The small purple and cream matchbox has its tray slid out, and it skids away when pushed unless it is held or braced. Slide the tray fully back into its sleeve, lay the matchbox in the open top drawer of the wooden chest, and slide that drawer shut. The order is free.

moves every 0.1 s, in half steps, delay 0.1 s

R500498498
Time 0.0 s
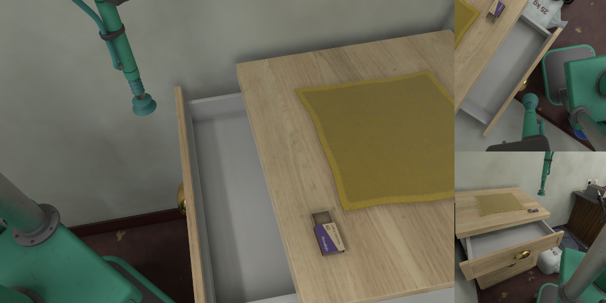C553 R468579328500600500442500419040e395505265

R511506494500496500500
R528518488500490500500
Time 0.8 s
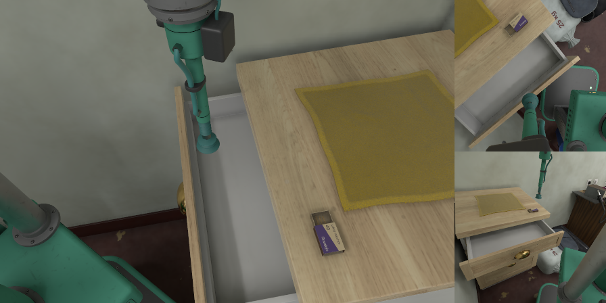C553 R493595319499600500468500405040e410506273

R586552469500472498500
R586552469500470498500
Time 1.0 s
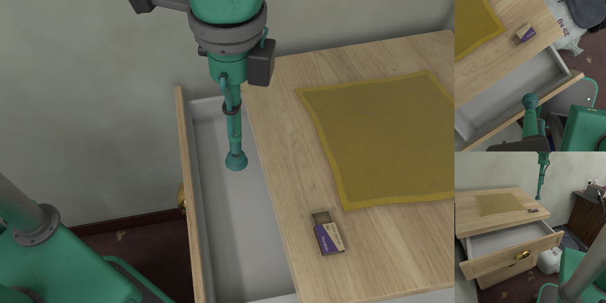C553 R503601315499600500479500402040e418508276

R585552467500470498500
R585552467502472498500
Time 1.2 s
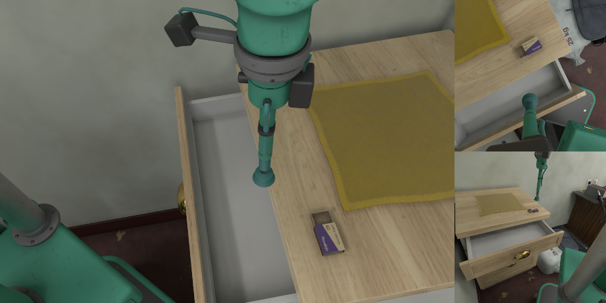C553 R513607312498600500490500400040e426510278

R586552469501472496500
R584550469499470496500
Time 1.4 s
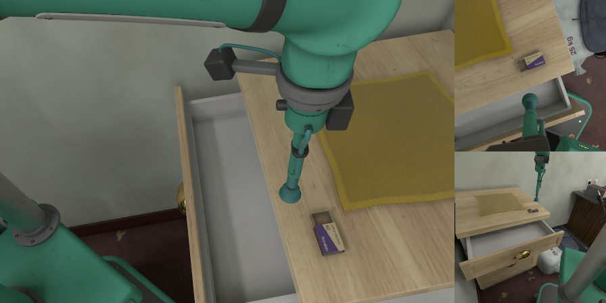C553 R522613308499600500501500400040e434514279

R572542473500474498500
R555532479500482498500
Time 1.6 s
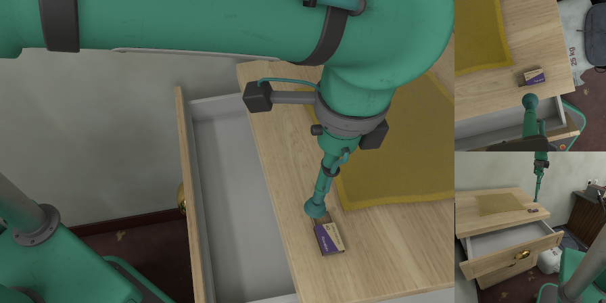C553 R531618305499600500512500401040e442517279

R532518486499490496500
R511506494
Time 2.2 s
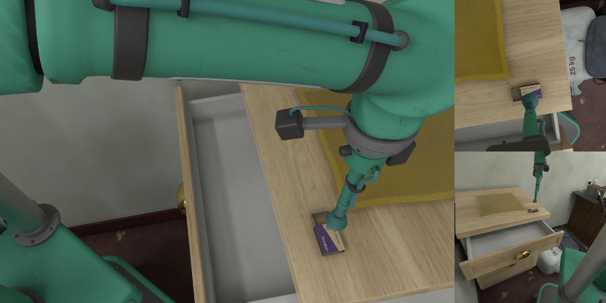C553 R535621304500600500516500401040e445519280

R498496498
R497494496
hold
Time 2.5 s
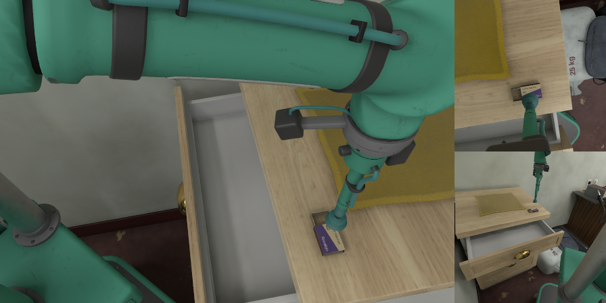C553 R535621304500600500516500401040e445519280

hold
R498500498
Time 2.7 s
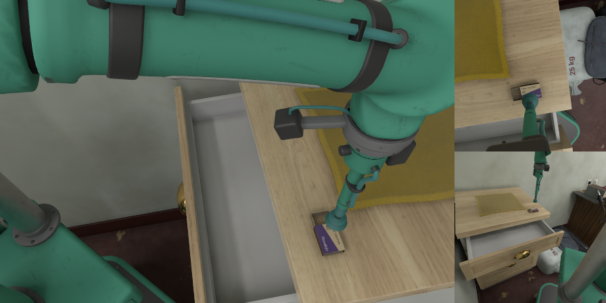C553 R535621303500600500516500401040e445519279

R498514500
R498530500
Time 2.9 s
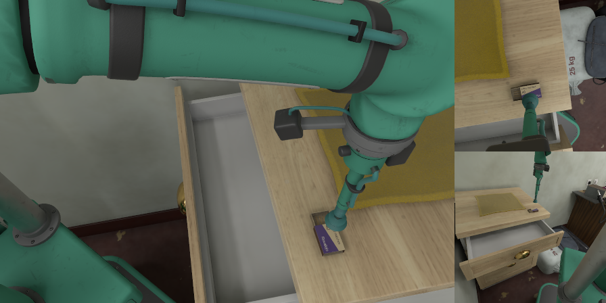C553 R535622304500600500516500401040e445519280

R498544500
R500550500
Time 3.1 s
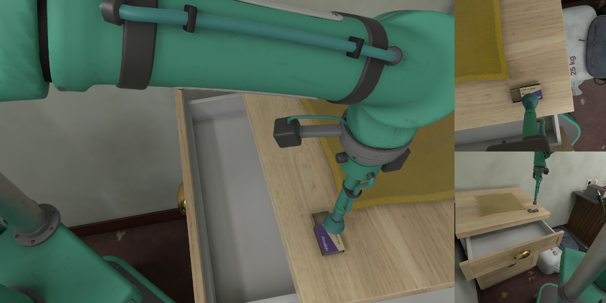C553 R535627304500600500516500401040e446520280

R498544498
R498532498502498500460
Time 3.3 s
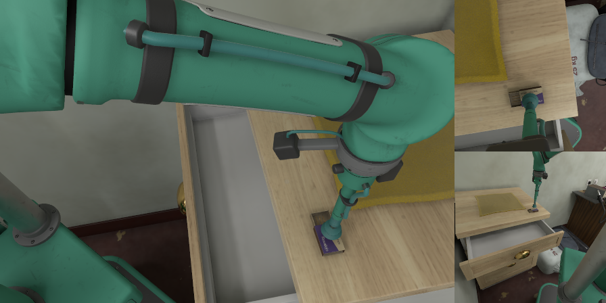C553 R535632304500600499516500401040e448522280

R498524498
R500520498500500500500
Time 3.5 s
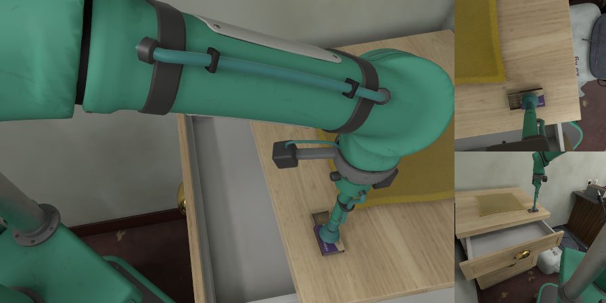C553 R535635304500600500517500401040e449522280

R500510500
R498500500
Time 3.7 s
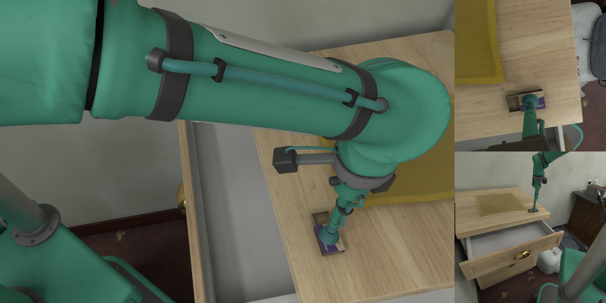C553 R535637304500600500517500401000e449523281

R498480498
R500462498
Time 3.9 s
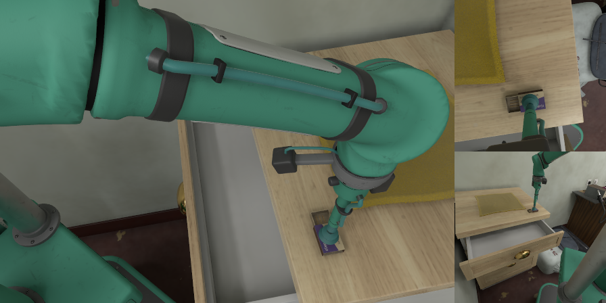C553 R535635304500600500517500401000e449522281

R502454498
R500460498
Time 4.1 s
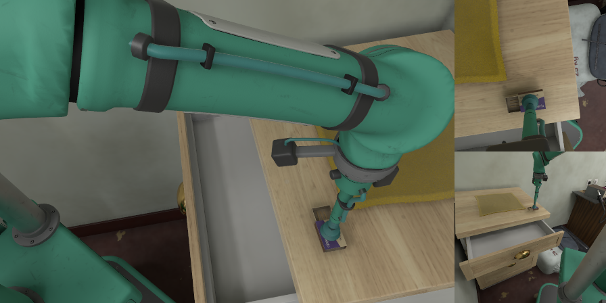C553 R535630304500600500517500401000e447521280

R500474500
hold
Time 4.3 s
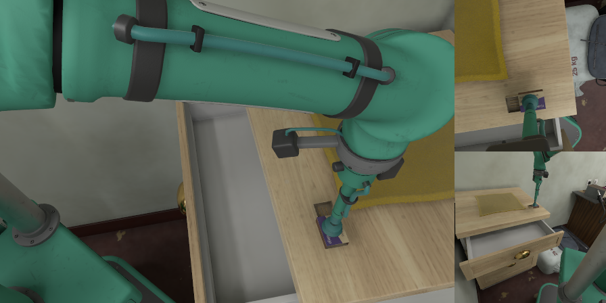C553 R535627304500600500517500401000e447520280

hold
hold
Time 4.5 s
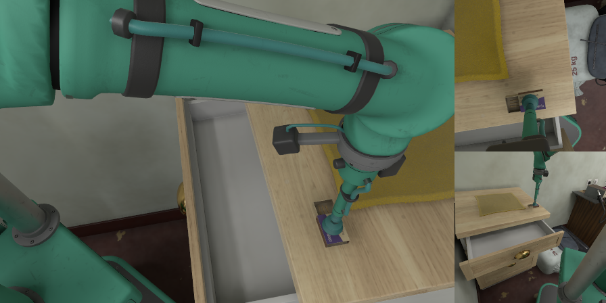C553 R535627304500600500517500401000e447520280

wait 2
R502500498
hold
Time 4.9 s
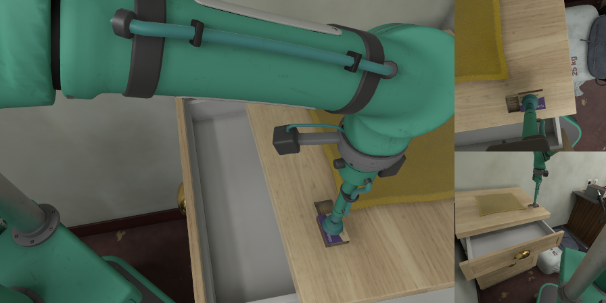C553 R535627304500600500517500401000e447520280

R502500498
hold
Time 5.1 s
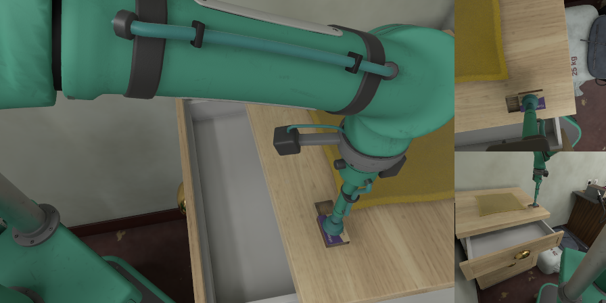C553 R535627304500600500517500401000e447521280

hold
R482500510
R462500522
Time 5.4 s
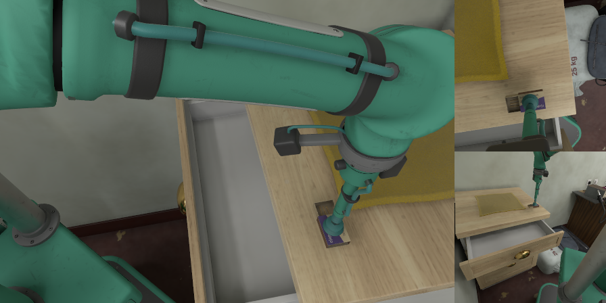C553 R534628305500600500517500401000e446520280

R438498537
R421498546
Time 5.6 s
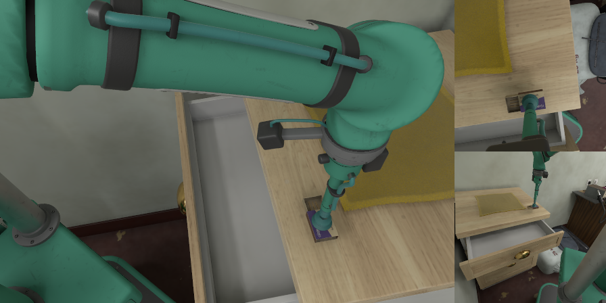C553 R527628309500600500517500401000e441518281

R414498550
R414500552
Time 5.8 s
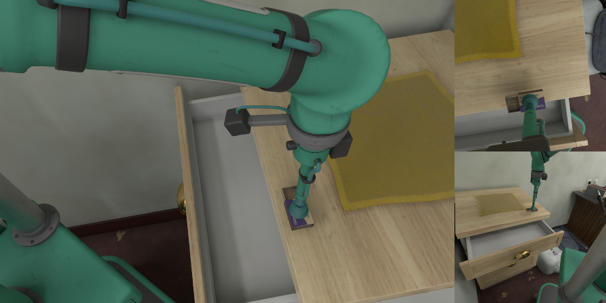C553 R518627314501600500517500401000e434515281

R415506556
R422512560
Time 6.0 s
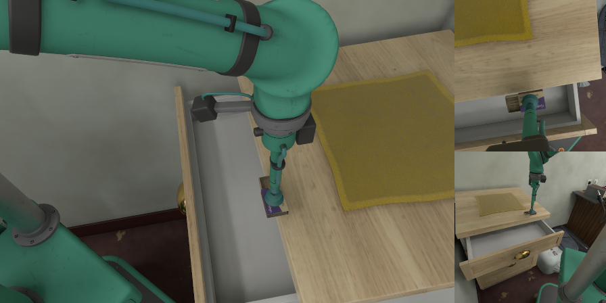C553 R508628321501600500517499401000e428514282

R434524568
R447536574
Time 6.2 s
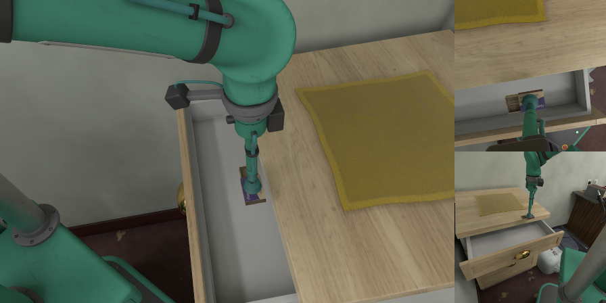C553 R501631328501600499517499401000e426513284

R463546579
R473552581
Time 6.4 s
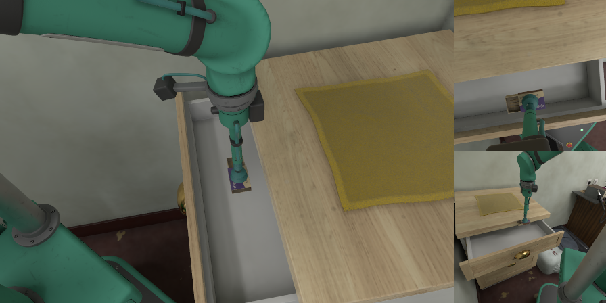C553 R496635337500600499516499401000e427515288

R477556580
R479554580
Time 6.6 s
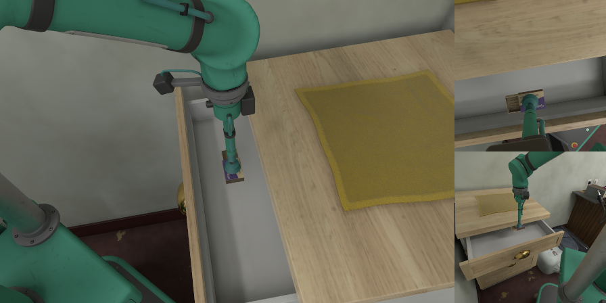C553 R494642346500600499517499401000e429518293

R479556580
R481556581
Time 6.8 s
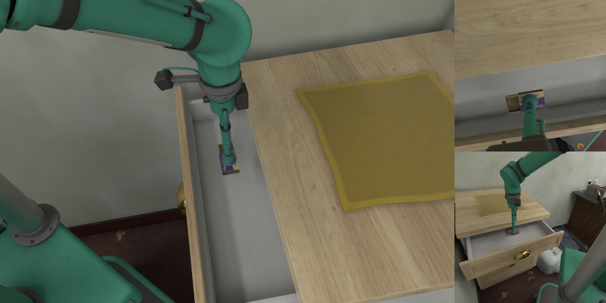C553 R491648355500600499517499401000e432521299

R481556581
R479556580
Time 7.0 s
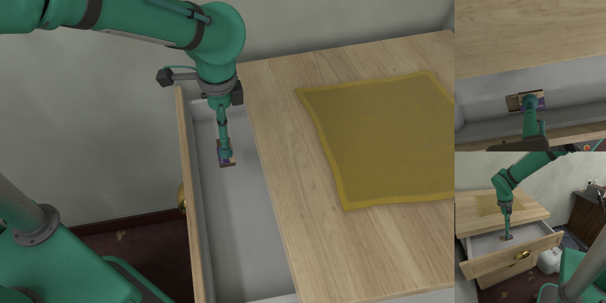C553 R489655364500600499517499401000e434526306

R479556580
R479554582
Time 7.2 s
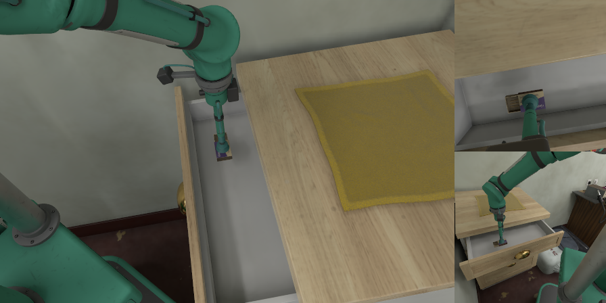C553 R487661373500600499517499401000e436530313

R480548584
R482538583
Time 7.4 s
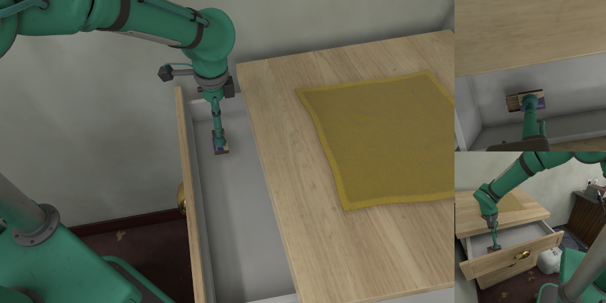C553 R485667383500600499517499401000e437536320

R485524570
R490512551
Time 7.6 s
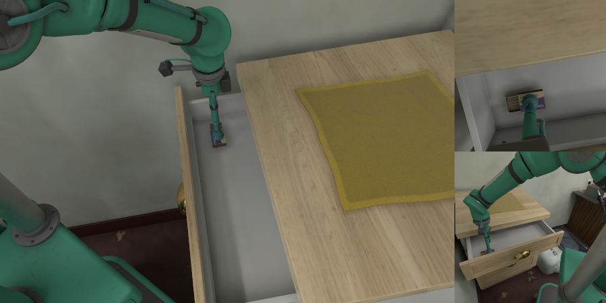C553 R483670391500600499517499401000e438540325

R495502525
hold
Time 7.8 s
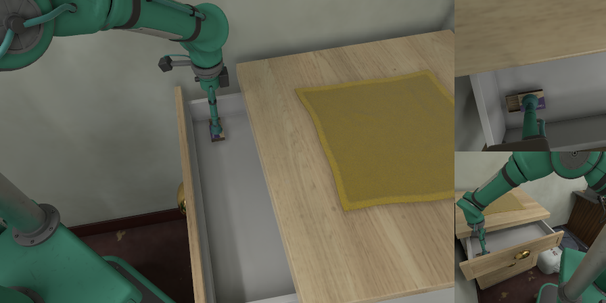C553 R482671394500600499517499401000e438542327

hold
hold
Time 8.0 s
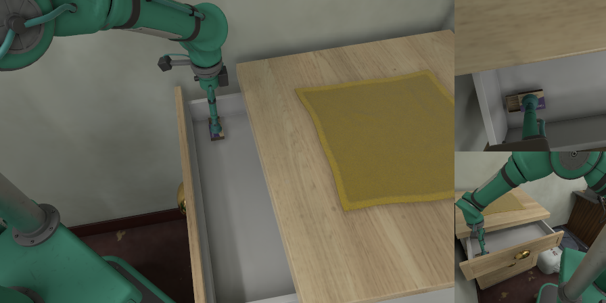C553 R482670394500600500517500401000e438542327

hold
R500500508
R498500519500498500500
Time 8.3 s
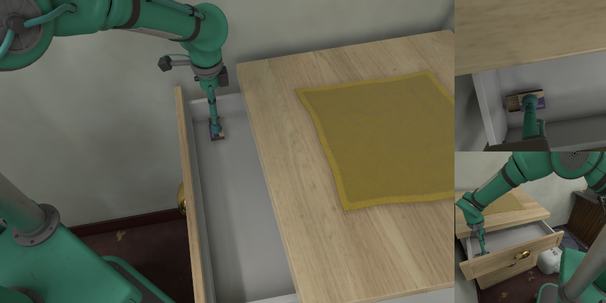C553 R482671394500600500517500401000e438542327

R496498523
R496498523
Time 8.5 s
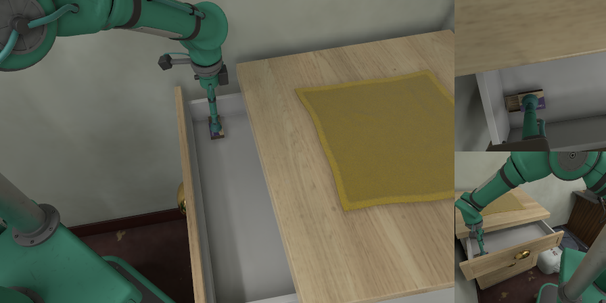C553 R482671397500600500517500402000e438543329

R496498523
R496498523
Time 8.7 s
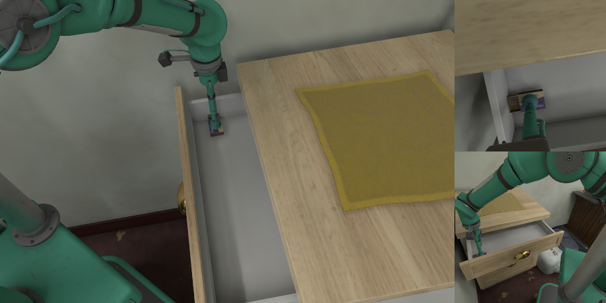C553 R481671400500600500517500402000e438545330

R496498521
R496498521
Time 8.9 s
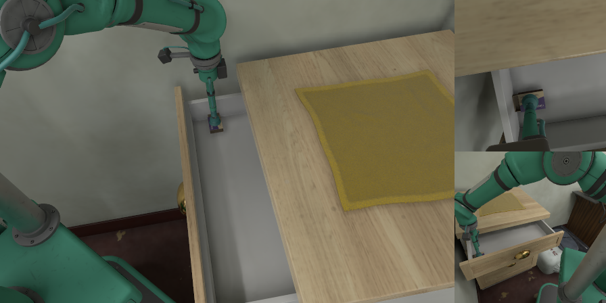C553 R481671402500600499517500402000e438546332

R497498515
hold
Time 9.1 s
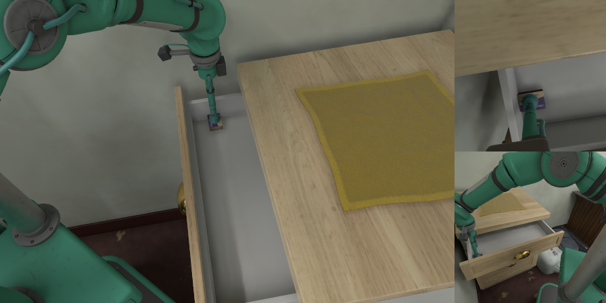C553 R481671404500600499517499401000e438547333

hold
R501504494
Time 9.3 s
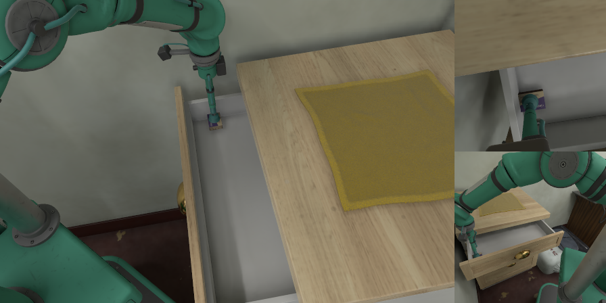C553 R481671404500600500517500401000e438547333

R503510485
hold
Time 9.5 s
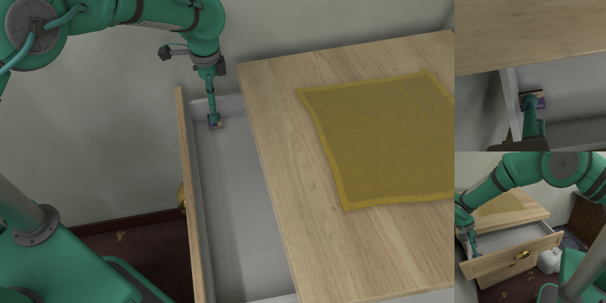C553 R481671403500600500517500402000e438546332

R503502493500500500530
hold
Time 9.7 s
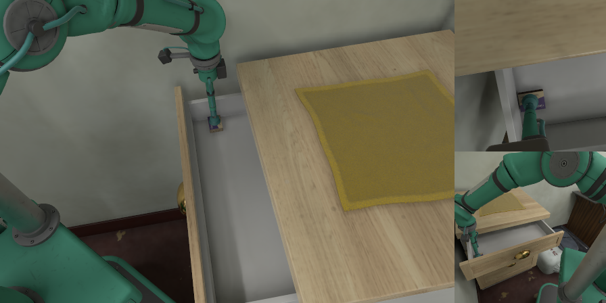C553 R481672403500600500518500402000e438546332

hold
hold
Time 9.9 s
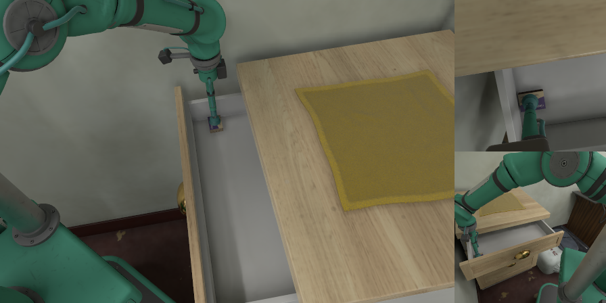C553 R481672403500600500518500402040e438546332

R499500496
hold
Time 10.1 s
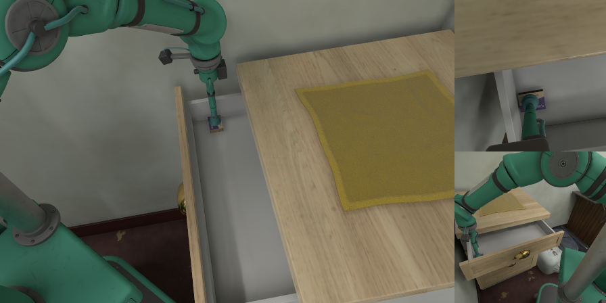C553 R481672403500600500518500402040e438546332

hold
hold
R499478496
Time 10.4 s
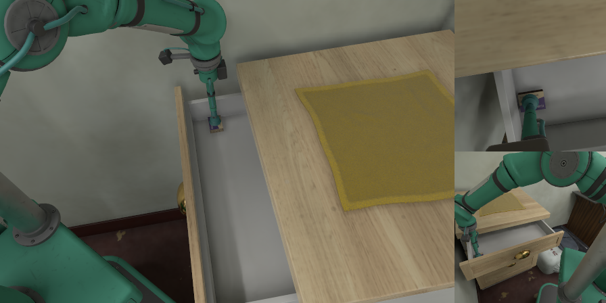C553 R481672402500600500518500402040e438546332

R497456496
R492428489502500498500
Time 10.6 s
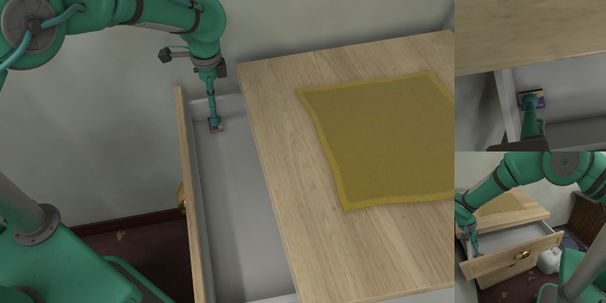C553 R481668402500600500517500402040e437544330

R486412480501500494500
R480402473500500492500
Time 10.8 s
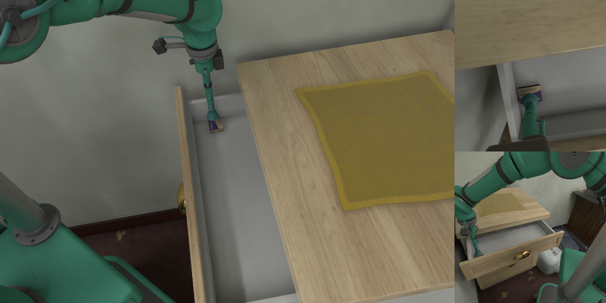C553 R479659400502600501518501402040e433537326

R475408468501500494500
R467418458500502492500
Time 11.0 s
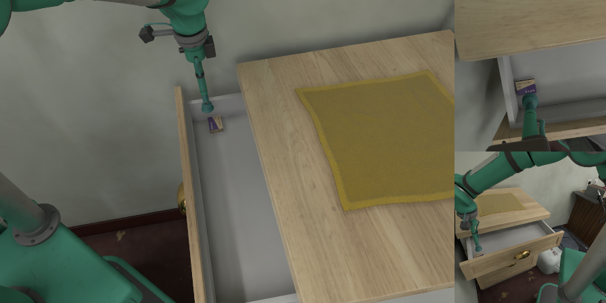C553 R477648397505600502518501402040e429530320

R456434443500502492500
R448460433500500492500
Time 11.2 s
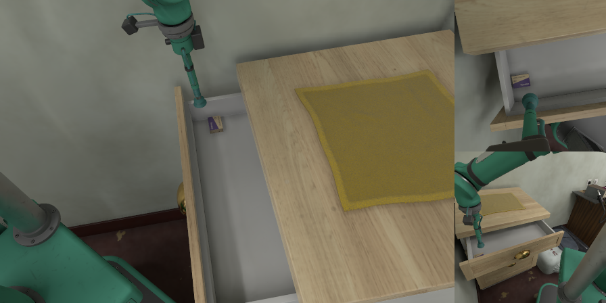C553 R472641391509600502517501401040e423524313

R442482426498500492500
R440496424499500494500
